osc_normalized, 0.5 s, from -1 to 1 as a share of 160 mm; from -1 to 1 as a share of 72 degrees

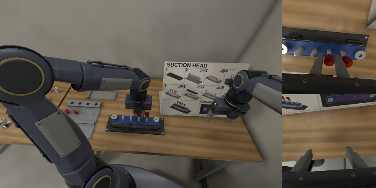R 441 -183 141, 0 0 -100, 30 -95 0, 79. L 365 160 102, 0 0 -100, 29 -96 0, 27. Base. Camera 46 28 632, 63 24 -74, 36 -93 0

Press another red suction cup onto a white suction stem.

[0.000, 0.000, 0.000, 0.000, 0.000, 0.000, -0.45, -0.003, 0.012, 0.262, 0.003, -0.002, 0.000, 0.52, 0.000, 0.000, 0.000]
